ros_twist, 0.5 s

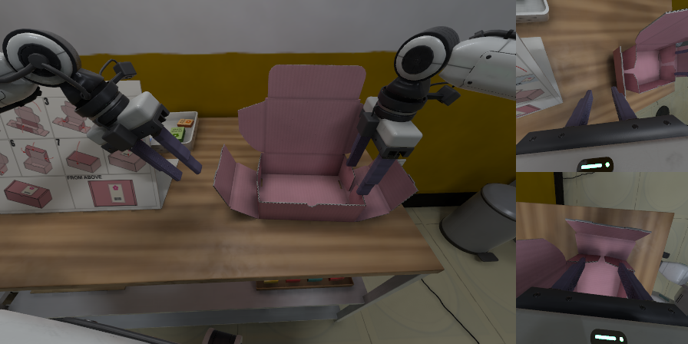R 513 -153 827, 2 1 -100, -99 -16 -2, 79. L 416 234 859, 18 -42 -89, 14 -89 44, 46. Base. Head 12 46. Camera 147 17 1170, 68 14 -72, 20 -98 0

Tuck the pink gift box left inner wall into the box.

right_twist: {linear: {x: 0.000, y: 0.000, z: 0.000}, angular: {x: 0.00, y: 0.00, z: 0.00}}
right_gripper: {position: 0.080}
left_twist: {linear: {x: 0.034, y: -0.072, z: -0.078}, angular: {x: -0.43, y: -0.23, z: 0.10}}
left_gripper: {position: 0.046}
cmd_vel: {linear: {x: 0.000, y: 0.000}, angular: {z: 0.000}}
head: {pan: 0.00, tilt: 0.00}
